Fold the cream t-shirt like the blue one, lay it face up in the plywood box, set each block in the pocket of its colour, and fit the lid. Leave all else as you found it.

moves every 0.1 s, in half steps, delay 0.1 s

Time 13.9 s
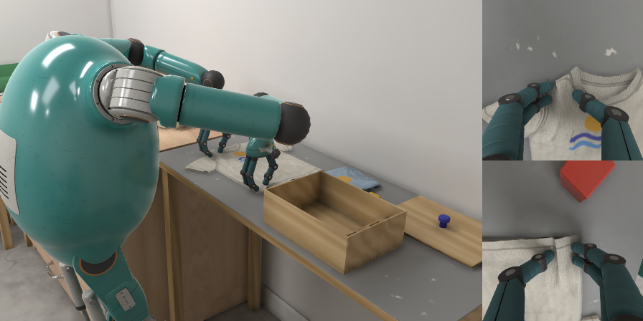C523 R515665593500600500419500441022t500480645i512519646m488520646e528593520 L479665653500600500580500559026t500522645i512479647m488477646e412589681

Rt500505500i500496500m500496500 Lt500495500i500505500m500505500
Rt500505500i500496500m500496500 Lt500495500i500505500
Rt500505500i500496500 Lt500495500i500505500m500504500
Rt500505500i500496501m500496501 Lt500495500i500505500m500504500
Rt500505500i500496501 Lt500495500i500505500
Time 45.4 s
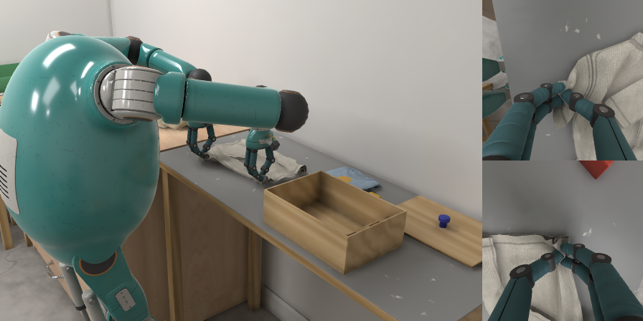C523 R515662602500600500420501440000t500492645i512505646m488503645e527588529 L471658638501600500580499559000t500507645i512496646m488495646e411586682

R502488501 L510476507e506478499
R503488502 L511474508
R505488504 L516472512
R506488505 L521474515
R510486507 L526472519
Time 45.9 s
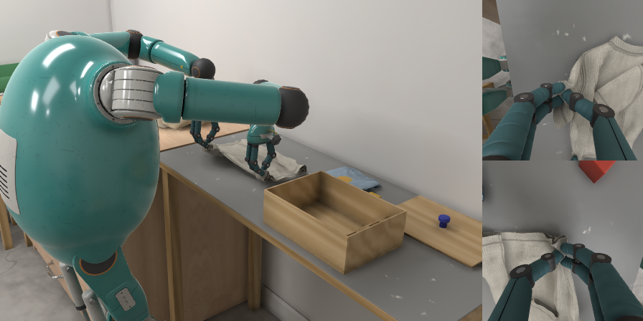C523 R516658602500600500420500440000t500492645i512505646m488503645e527586529 L474651640501600500580499560000t500507645i512496646m488495646e412582682

R510488507 L529474521
R511492508 L531480522
R513494509 L532488523
R512496511 L534494525
R512500511 L534500525
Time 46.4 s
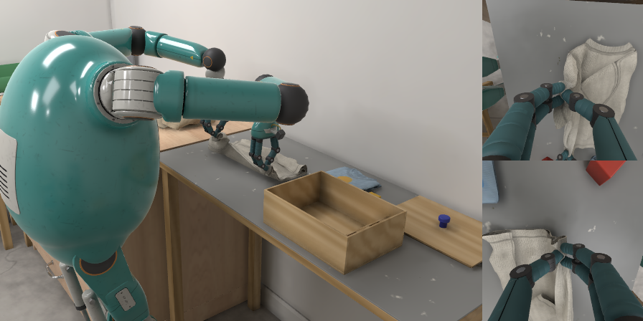C523 R519655604500600500420500440000t500492645i512505646m488503645e527585530 L482645646500600500580500559000t500507645i512496646m488495646e416579680

R513500509 L534504525
R515500511 L534504525
R515500511 L532506523
R513502509 L532508523
R513502509498500503500 L529508521499500502500
